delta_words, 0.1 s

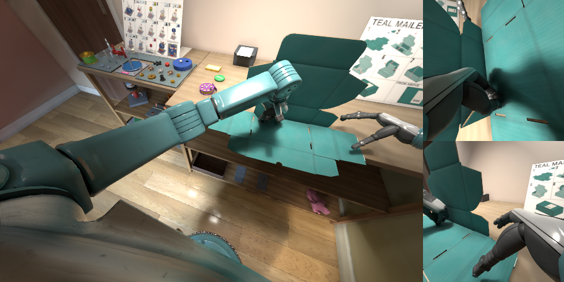R 491 384 320, -71 68 19, 8 -18 98, 96, tips 15 -12 123, 21 106 124, 4 106 125. L 212 413 408, -36 91 22, -90 -27 -35, 0, tips 12 -35 124, 20 -47 124, 5 -47 123. Base. Camera 1230, 0 81 58, 100 0 0

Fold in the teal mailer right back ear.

R left 23 away 11 tipnear 3 ccw 3 tipleft 1t500500500i500500500m500500500 L left 6 down 16 tipnear 2 ccw 1 tipleft 6 open 1t506472488i499513493m500504497 B500500500
